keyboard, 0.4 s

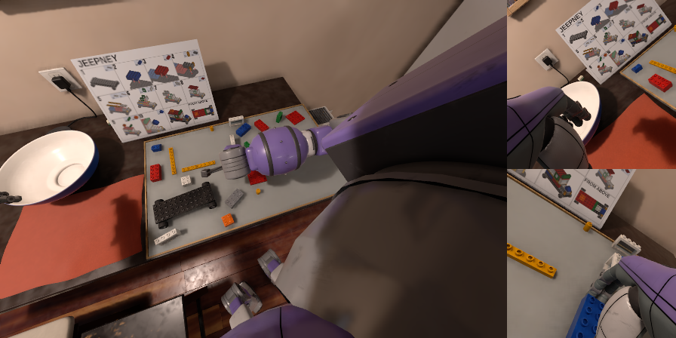R -76 552 317, 0 100 0, -15 0 99, 57, tips 15 10 125, 24 82 125, 6 82 125, -10 40 63. L -523 357 65, 0 100 0, 19 0 -98, 96, tips 15 12 123, 21 -106 124, 4 -106 125, -13 -107 122. Base. Head -41 61. Camera 579, 0 87 48, 100 0 0

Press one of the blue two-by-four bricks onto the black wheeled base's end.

R> r26 x15 thumb 0 1 -1 index -1 -3 -1 middle 0 -3 -1 ring 0 1 -4
